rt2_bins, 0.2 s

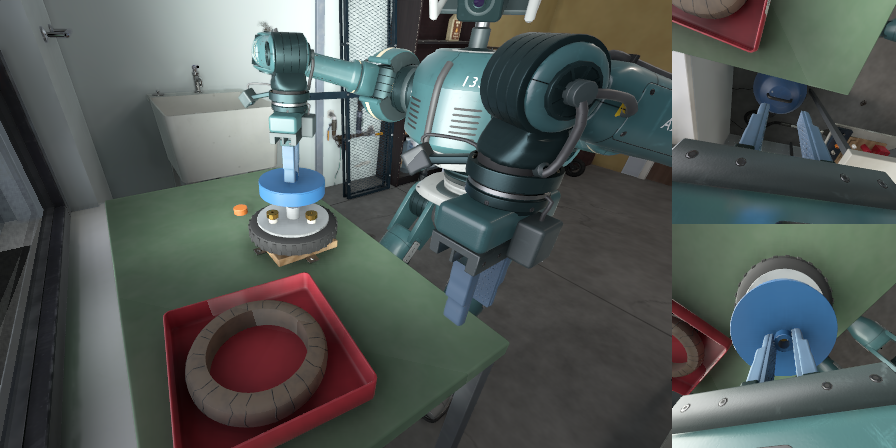R 449 -98 161, 0 -1 -100, -73 -68 0, 21. L 507 319 173, -1 1 -100, -99 10 1, 36. Base. Camera 781 415 412, -57 -64 -52, -76 65 3

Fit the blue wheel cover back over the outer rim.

0 127 128 114 128 128 128 220 128 128 128 128 128 128 171 128 128 128
